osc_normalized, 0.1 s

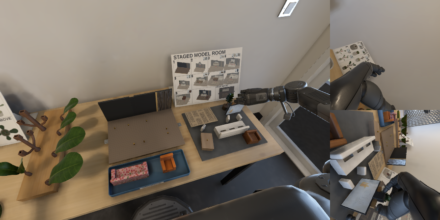R 475 -531 109, 71 1 -71, -2 100 0, 18, tips 15 23 124, 15 70 125, 6 43 74, -10 40 66, -22 39 60. L 248 483 378, 81 -57 13, -57 -82 -4, 96, tips 15 12 123, 21 -106 124, 4 -106 125, -13 -107 122, -28 -104 102. Base. Head -14 50. Camera 64 -20 664, 62 -16 -77, -25 -97 0

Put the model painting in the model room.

[0.000, 0.000, 0.000, 0.000, 0.000, 0.000, 0.73, -0.001, 0.039, 0.000, 0.000, -0.032, 0.000, 0.000, 0.000, 0.000, 0.000, 0.000, 0.000, 0.000, 0.000, 0.000, 0.000, 0.000, 0.000, 0.000, 0.000, 0.000, -1.00, 0.000, 0.000, 0.000, 0.000, 0.000, 0.000, 0.000, 0.000, 0.000, 0.000, 0.000, 0.000, 0.000, 0.000, 0.000, 0.000, 0.000, 0.000, 0.000, 0.000]
